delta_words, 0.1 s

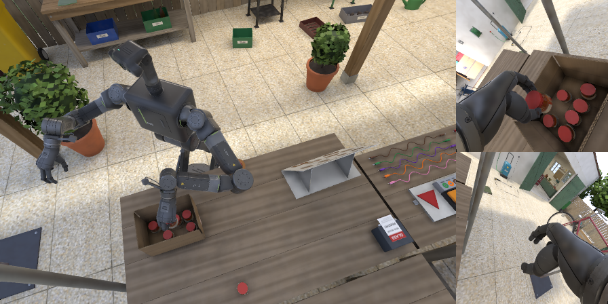R -808 918 485, -7 97 -23, -27 -24 -93, 55, tips 15 12 124, 24 82 125, 6 82 125, -10 40 66, -21 39 59. L -316 1029 312, 0 100 0, 21 0 98, 38, tips 15 -19 124, 24 -72 125, 7 -73 125, -10 -43 56, -22 -42 51. Base. Camera 1281, -4 84 54, 100 5 0

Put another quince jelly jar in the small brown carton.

R right 0 tipaway 0 open 1t500500500i500501500m500500500r500500500l500500499 L right 5 down 46 near 2 ccw 1 close 15t501480496i499509498m500509497r500500500l500500500 B500500500
